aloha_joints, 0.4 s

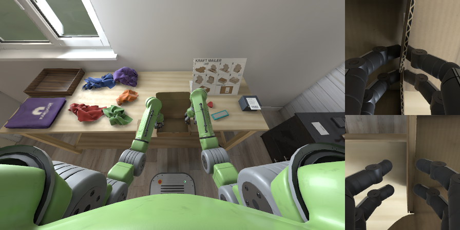R joints -8 -8 49 68 54 -140 -30, 491 -140 897, 0 0 -100, -3 100 0, 28, tips 18 -20 147, 18 25 149, -18 22 147, -18 -20 146. L joints -13 -3 36 68 44 -126 -31, 491 103 834, 0 0 -100, -3 100 0, 0, tips 18 5 146, 18 -7 145, -18 -6 146, -18 6 145. Torso joints 767. Base. Head 0 58. Camera 101 -1 1599, 53 0 -85, -1 -100 0
[-0.227, -0.048, 0.624, 1.186, 0.774, -2.193, -0.541, 0.00, 0.018, 0.005, 0.146, 0.018, -0.007, 0.145, -0.018, -0.006, 0.146, -0.018, 0.006, 0.145, -0.141, -0.140, 0.855, 1.188, 0.940, -2.446, -0.516, 0.22, 0.018, -0.020, 0.147, 0.018, 0.025, 0.149, -0.018, 0.022, 0.147, -0.018, -0.020, 0.146, 0.767, 0.000, 0.000, 0.000, -0.008, 1.012]

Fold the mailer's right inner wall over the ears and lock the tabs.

[-0.226, -0.045, 0.615, 1.181, 0.767, -2.184, -0.547, 0.00, 0.020, -0.025, 0.125, 0.017, 0.034, 0.114, -0.019, 0.037, 0.113, -0.019, -0.037, 0.109, -0.141, -0.128, 0.811, 1.192, 0.902, -2.394, -0.554, 0.19, 0.018, -0.019, 0.146, 0.018, 0.020, 0.147, -0.018, 0.021, 0.147, -0.018, -0.020, 0.146, 0.767, 0.000, 0.000, 0.000, -0.008, 1.012]
